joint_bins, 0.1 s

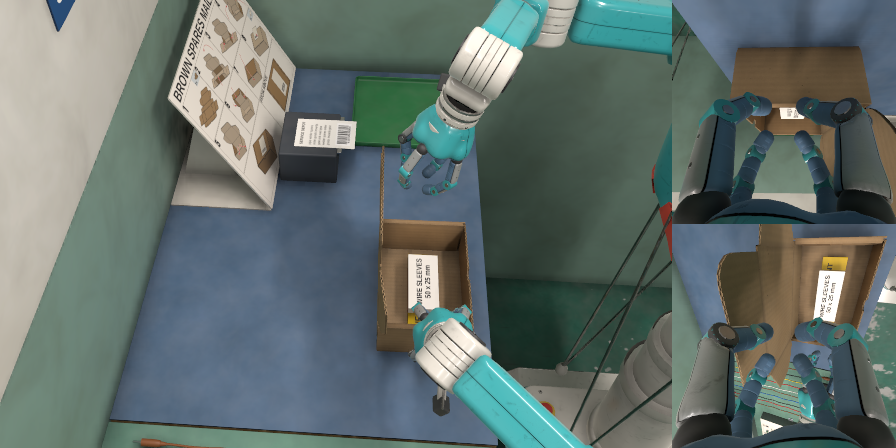R joints 100 21 -57 70 76 -101 -68, 538 4 1056, 30 1 -95, -68 70 -21, 30, tips 0 -22 123, 22 0 122, 0 21 123, -21 0 123. L joints 67 59 -64 95 113 -58 -96, 493 149 881, -1 -64 -77, 71 54 -46, 34, tips 0 24 123, 24 0 123, 0 -23 123, -23 0 123. Torso joints 381. Base. Camera 603 736 1821, 5 -64 -77, -100 -7 0

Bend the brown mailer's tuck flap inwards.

133 123 127 109 126 131 116 48 128 124 129 134 128 131 128 134 130 123 128 130 128 127 128 128 128 128 128 68 128 128 128 128 128 128 128 128 128 128 128 128 128 128 128 128
